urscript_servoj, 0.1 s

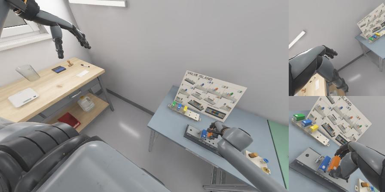R joints 23 60 -55 116 17 -61 71, 539 -201 120, 0 0 -100, 100 -3 0, 49, tips 16 14 124, 27 80 125, 6 80 124, -13 42 57. L joints -40 76 85 120 101 -98 11, 330 509 553, 0 0 -100, -100 0 0, 96, tips 17 13 122, 29 -106 123, 6 -107 125, -18 -107 121. Torso joints 815. Base. Camera 119 41 719, 58 35 -73, 51 -86 0
servoj([0.4094, 1.0499, -0.9646, 2.0224, 0.2933, -1.0641, 1.2350]) # right
rq_move(124) # right
set_thumb([0.016, 0.014, 0.124]) # right
set_index([0.027, 0.080, 0.125]) # right
set_middle([0.006, 0.080, 0.124]) # right
set_ring([-0.013, 0.042, 0.057]) # right
servoj([-0.6910, 1.3193, 1.4823, 2.0967, 1.7618, -1.7077, 0.1927]) # left
rq_move(0) # left
set_thumb([0.017, 0.013, 0.122]) # left
set_index([0.029, -0.106, 0.123]) # left
set_middle([0.006, -0.107, 0.125]) # left
set_ring([-0.018, -0.107, 0.121]) # left
set_torso([0.815])
set_base([0.000, 0.000, 0.0000])

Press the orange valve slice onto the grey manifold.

servoj([0.4091, 1.0423, -0.9683, 2.0063, 0.2951, -1.0552, 1.2310]) # right
rq_move(162) # right
set_thumb([0.020, 0.053, 0.112]) # right
set_index([0.025, 0.058, 0.121]) # right
set_middle([0.006, 0.059, 0.118]) # right
set_ring([-0.013, 0.041, 0.057]) # right
set_base([0.000, 0.000, -0.0001])
